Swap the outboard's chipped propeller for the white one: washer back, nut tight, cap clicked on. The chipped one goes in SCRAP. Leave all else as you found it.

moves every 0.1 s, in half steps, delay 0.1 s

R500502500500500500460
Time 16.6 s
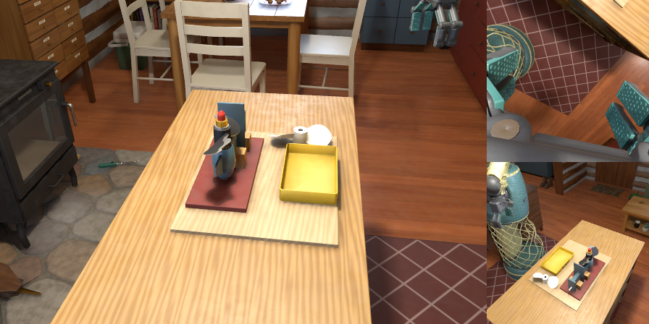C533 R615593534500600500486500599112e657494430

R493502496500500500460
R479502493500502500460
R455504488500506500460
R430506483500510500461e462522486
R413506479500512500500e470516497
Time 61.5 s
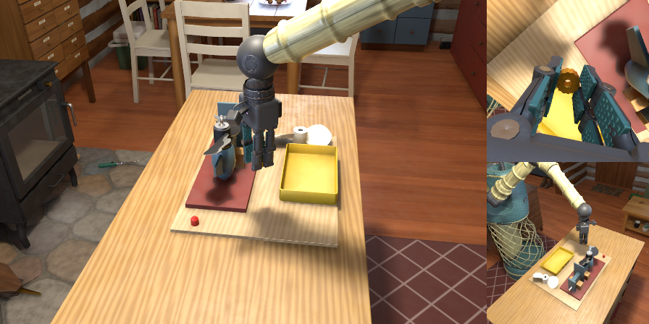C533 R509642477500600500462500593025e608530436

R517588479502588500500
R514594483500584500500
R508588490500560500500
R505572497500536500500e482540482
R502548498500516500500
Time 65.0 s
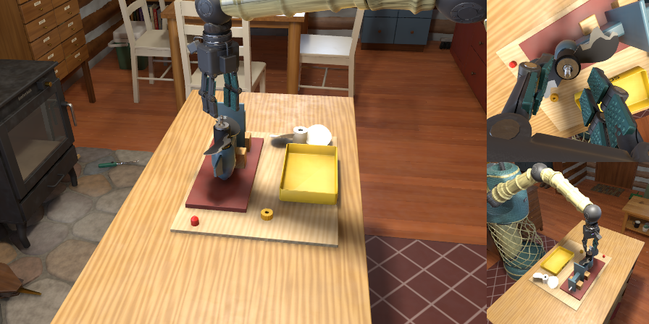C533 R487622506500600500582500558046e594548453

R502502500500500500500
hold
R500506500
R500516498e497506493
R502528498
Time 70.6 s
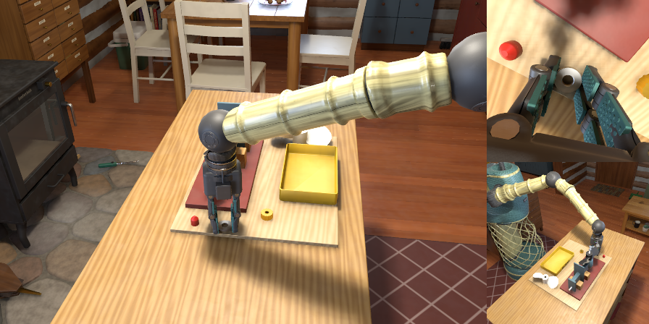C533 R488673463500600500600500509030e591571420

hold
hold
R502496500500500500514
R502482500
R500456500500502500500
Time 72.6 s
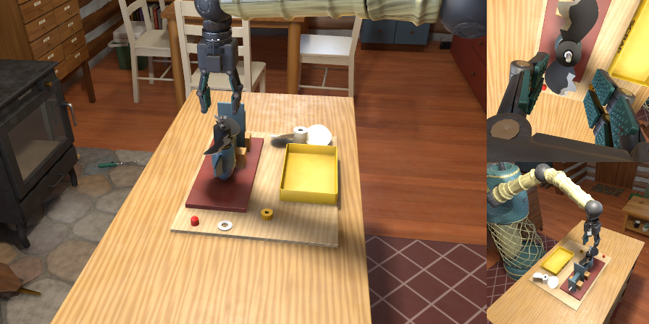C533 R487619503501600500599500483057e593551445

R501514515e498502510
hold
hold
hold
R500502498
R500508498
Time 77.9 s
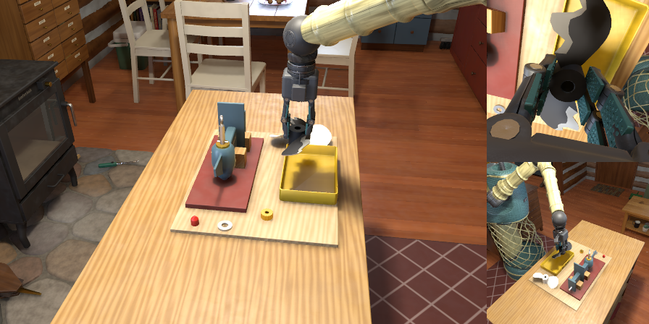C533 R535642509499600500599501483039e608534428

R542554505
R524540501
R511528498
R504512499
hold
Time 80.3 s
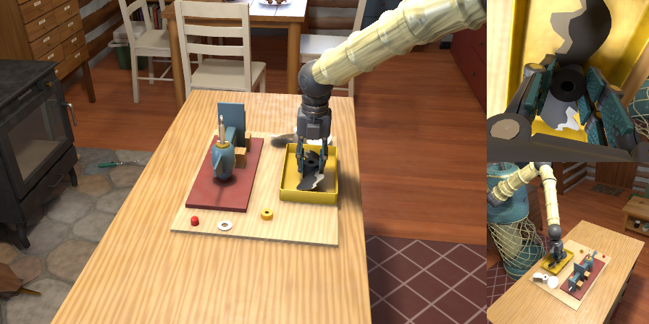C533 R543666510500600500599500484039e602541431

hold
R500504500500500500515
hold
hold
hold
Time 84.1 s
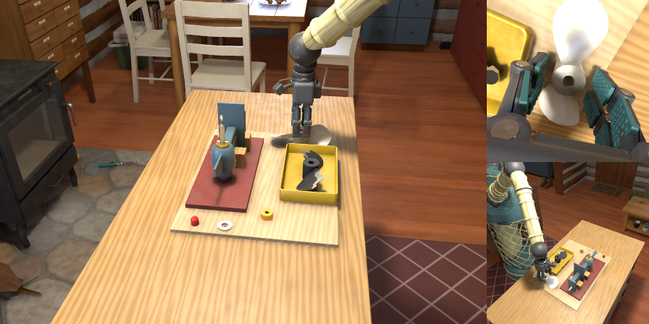C533 R541664555500600500505500600057e609531492

R502510500
R500506500
hold
R500500498500500500460
R500500498500500500460
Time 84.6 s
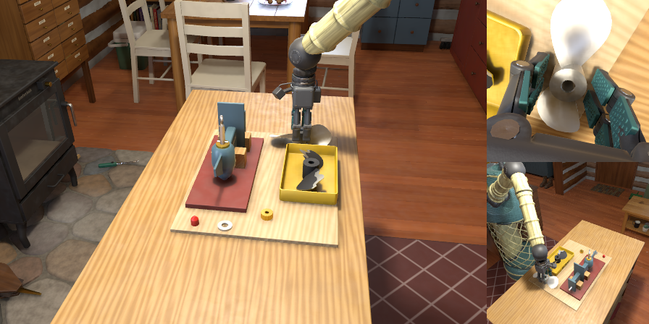C533 R542667555500600500505500600057e609532493

R500500498502500500460
R500502498500500500461
hold
hold
R500488498
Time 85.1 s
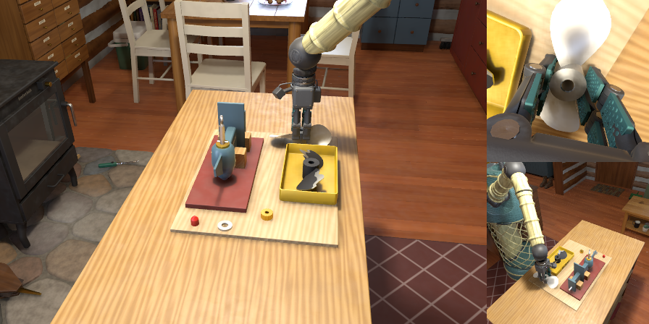C533 R542667555500600500505500600039e609532493

R498470498502494500500
R493440492502480500500
R487418485500466500500
R475408474500450500500
R465412464500440500500e536460496
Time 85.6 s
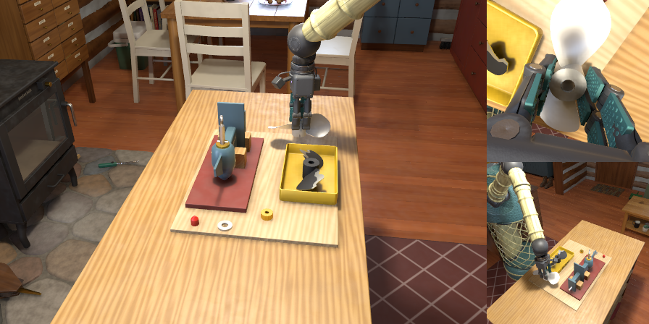C533 R540655554500600500491500600039e613526492

R456418456500432500500e529468496
R451424450500426500500
R446426447500424500500
R443432444500424500500
R439440442500428502500
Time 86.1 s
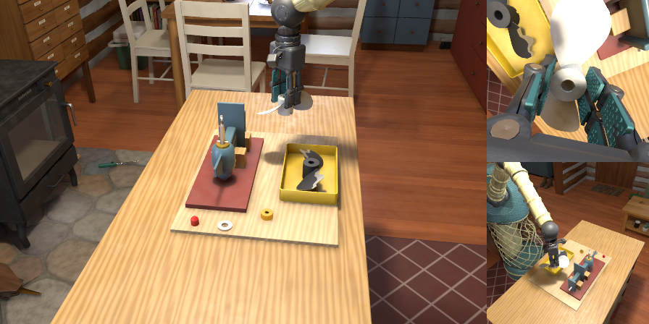C533 R527633542501600500433500574039e620519492

R436444439500432502500
R434446436500440502500e487510493
R435452434500452500500
R433458432500470500500
R431462432500486502500
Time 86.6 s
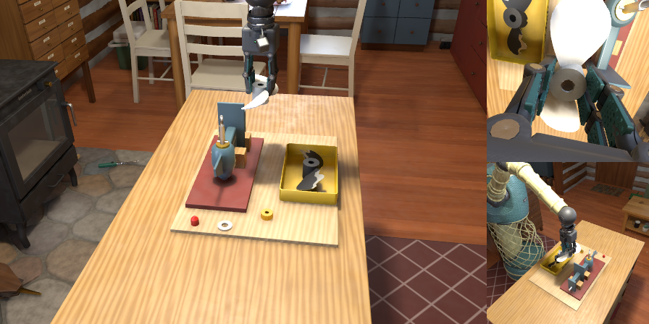C533 R510618526500600501403500523039e618521492

R429468431
R433478434
R443496442
R455510453
R473516474
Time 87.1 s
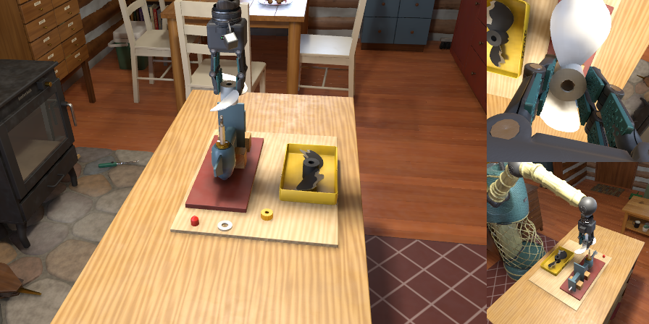C533 R491611509500600501401500517039e607531484

R490516490
R500510498
R502504498
hold
hold
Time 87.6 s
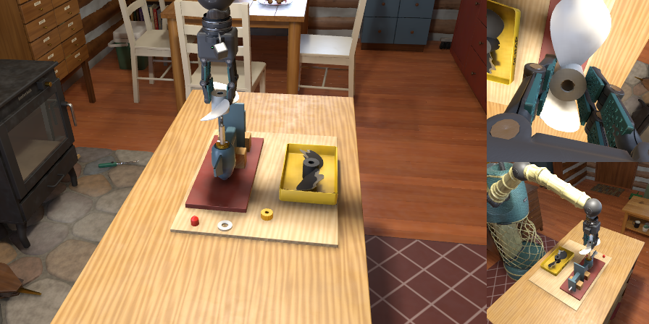C533 R487614506500600500401500517039e603535482

R502508500
R502516502500502500500
R500520500
R500520500
R502526498
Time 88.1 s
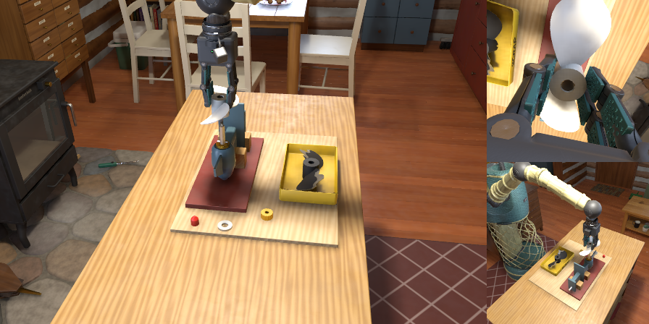C533 R487618506500600500402500518039e603536482

R502530498
R500530498
R500528498
R502528498
R500532498
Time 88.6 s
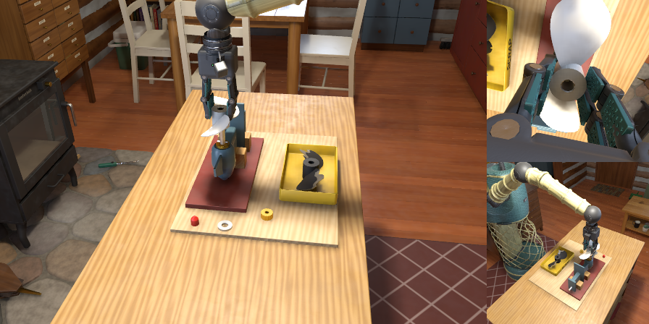C533 R487625506500600501402500518039e601538482

R500536500e493510496
R500536500e493510494
R500532498
R500526498500500500500
R500518498
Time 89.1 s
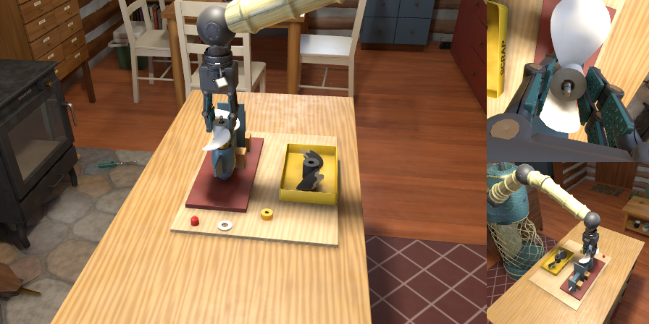C533 R487634506500600500402500518039e600541482

R500512498
hold
hold
R500504498500500500515
hold
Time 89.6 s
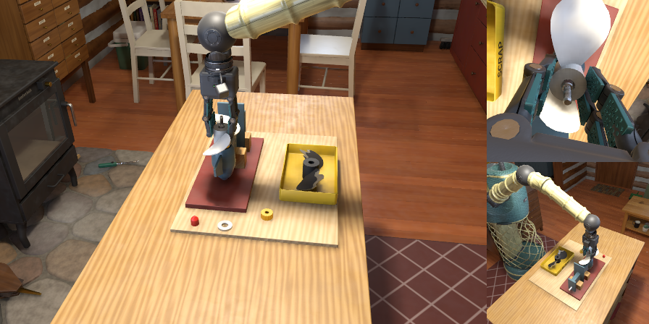C533 R487637506500600500402500518039e599542482

hold
hold
R502492498
R500478498
R500452500500500500492
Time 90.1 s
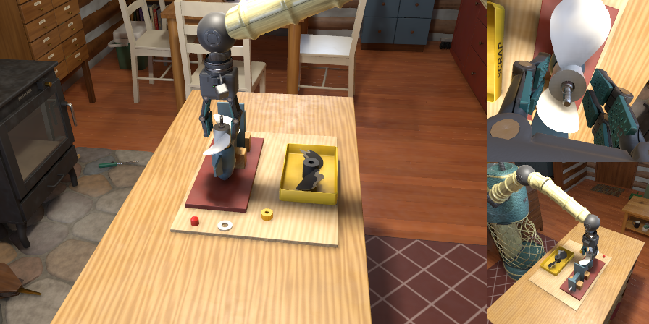C533 R487637506500600500402500518054e599542482

R502422500500502500500
R502408492500514500500
R503412476500534500500
R504434456500550500500
R504460433500562498500
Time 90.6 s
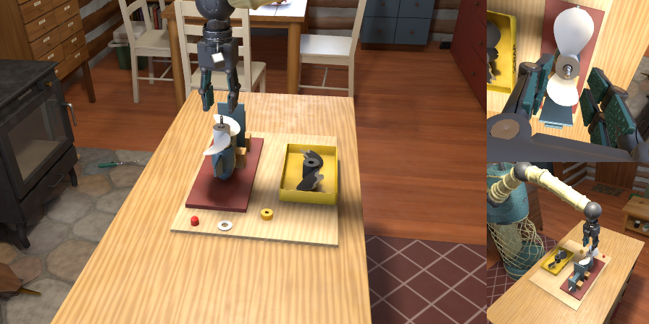C533 R487617504500600500405500530046e603536480

R506490417500574498500e503484419
R506518407500586498500e500492406
R505542403500592500500
R504560409500592500500
R505576421500580500500
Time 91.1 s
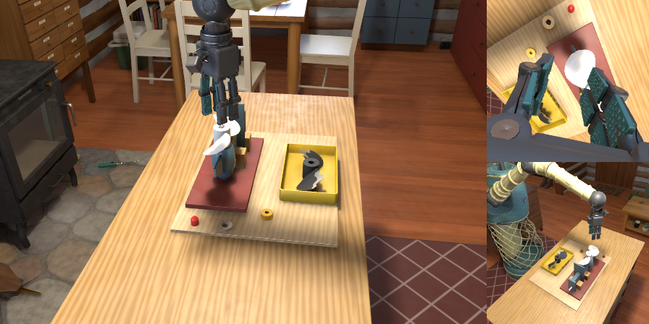C533 R488616482500600500448500585046e603533459

R505588431500560500500
R504594444498538500500
R504600456498516500500e483536464
R503606470
R502608482
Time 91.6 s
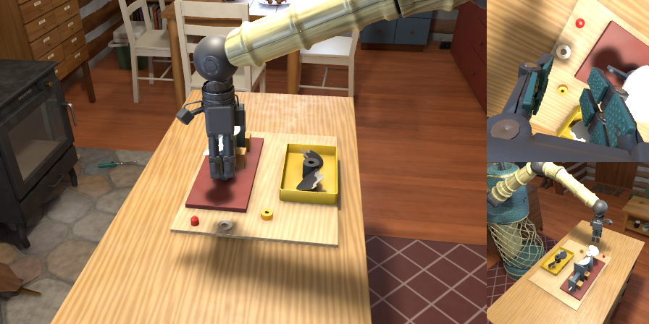C533 R488639465500600500494500600046e599541442

R502600492
R502588500
R500566500
R500542498
R500522498
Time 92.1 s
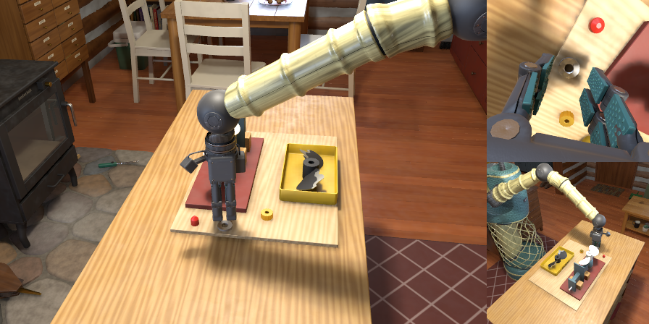C533 R488664463500600500494500600046e593552442

hold
hold
hold
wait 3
R502502502
hold
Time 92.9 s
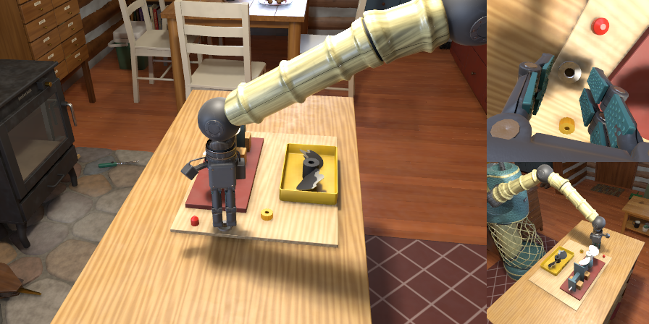C533 R488666463500600500493500600046e593553442

hold
hold
R500514500
R500526502
R500530502
R500526500
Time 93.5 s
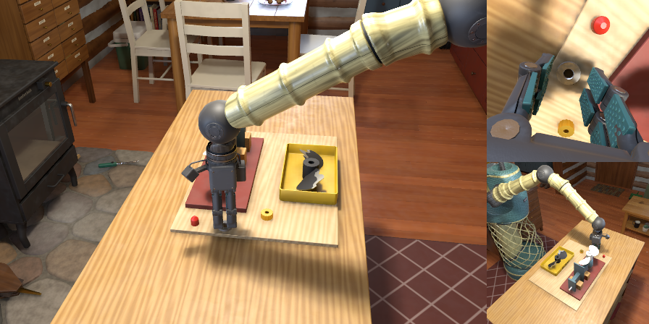C533 R488669463500600500493500600046e592554442

R502518500
R502512500
hold
hold
R500500498500500500460
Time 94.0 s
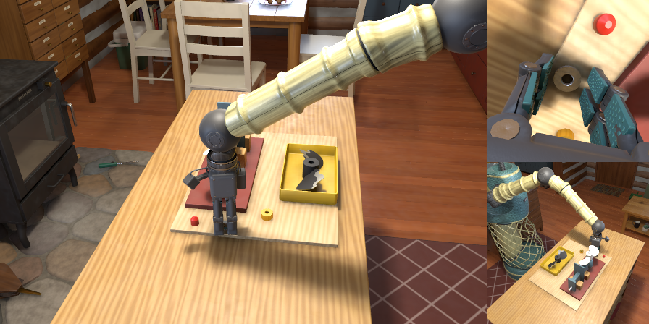C533 R488673463500600500493500600046e591557443

R500500498500500500460
R500502500500500500460
R500502500500500500469
hold
hold
R500490500
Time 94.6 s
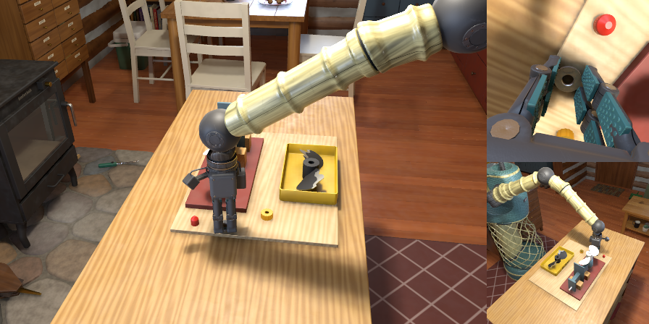C533 R488673463500600500493500600030e591557443

R500472500
R500444500e517468489
R502422498e523458489
R502408498
R502404502
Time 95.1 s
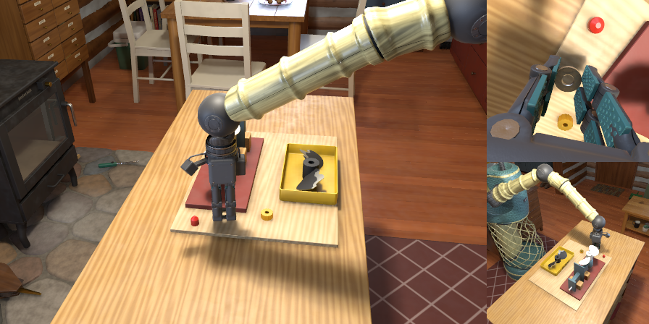C533 R488660463500600500494500600030e595548441

R499404512
R499406522
R498410536500494498500
R497416551500486500500
R496426563500480500500
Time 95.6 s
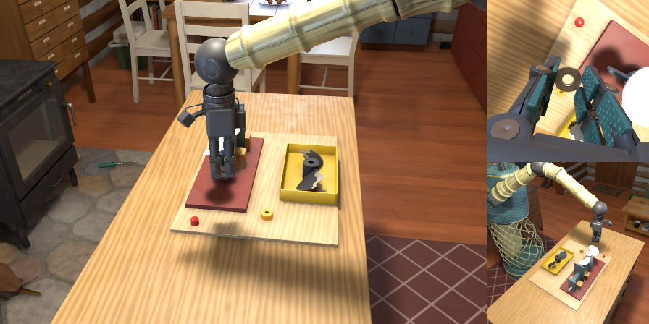C533 R488636468500600500492500600030e600539445

R496434573500474500500e508480549
R495444581500470500500
R495456587502470500500
R494472591502472500500
R495486587500474500500
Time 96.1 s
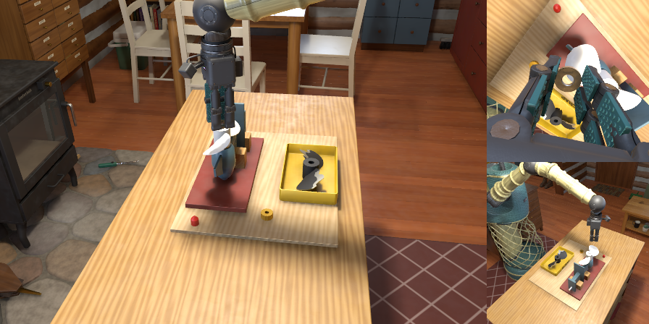C533 R488618491500600500466500594030e602535463

R496506573500480500500
R496522554500486500500
R497526530502492500500
R500522510502496500500
R502512500
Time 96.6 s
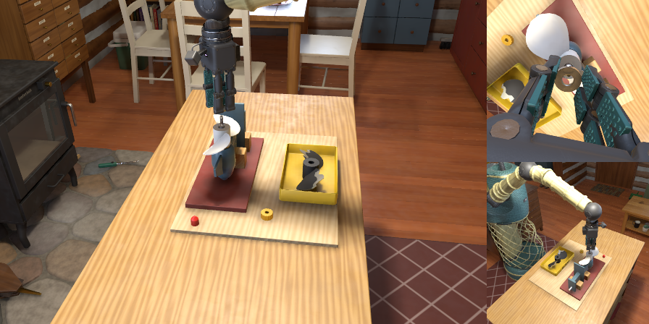C533 R487620506500600500453500588030e600538473

R502504498
hold
hold
R500508498
R503516497
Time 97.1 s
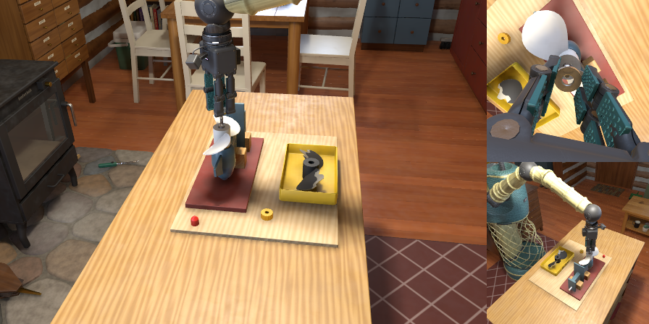C533 R487622506500600500452500588030e600539473

R502520498
R500522498
R500526500
R500530498
R502526498
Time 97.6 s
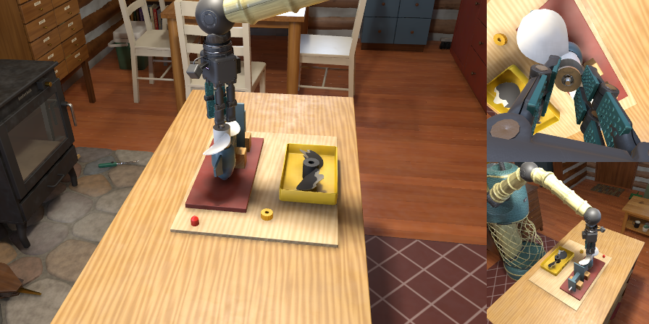C533 R487628506500600500452500588030e599540473

R502518498
R500512498
R500510498
hold
hold
